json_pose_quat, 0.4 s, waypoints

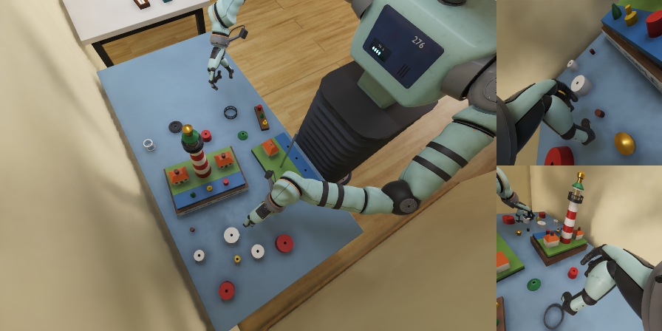R 460 -302 202, -13 42 -90, 96 30 0, 41, tips 12 3 98, 12 76 99, 5 36 62. L 591 142 56, -1 0 -100, -99 -16 1, 25, tips 13 -14 90, 13 -65 91, 5 -37 63. Base. Camera 712 222 819, -24 -31 -92, -85 52 5
{"right": {"position": [0.460, -0.302, 0.202], "rotation": [0.180, -0.578, -0.785, -0.135], "gripper": 0.041, "thumb": [0.012, 0.003, 0.098], "index": [0.012, 0.076, 0.099], "middle": [0.005, 0.036, 0.062]}, "left": {"position": [0.591, 0.142, 0.056], "rotation": [0.002, 0.761, -0.649, -0.002], "gripper": 0.025, "thumb": [0.013, -0.014, 0.090], "index": [0.013, -0.065, 0.091], "middle": [0.005, -0.037, 0.063]}, "base": [0.000, 0.000, 0.000]}

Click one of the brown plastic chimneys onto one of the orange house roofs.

{"right": {"position": [0.459, -0.301, 0.202]}, "left": {"position": [0.591, 0.142, 0.051], "rotation": [0.000, 0.761, -0.649, 0.001], "gripper": 0.021, "thumb": [0.013, -0.015, 0.090], "index": [0.013, -0.062, 0.091], "middle": [0.005, -0.037, 0.062]}, "base": [0.000, 0.000, -0.001]}
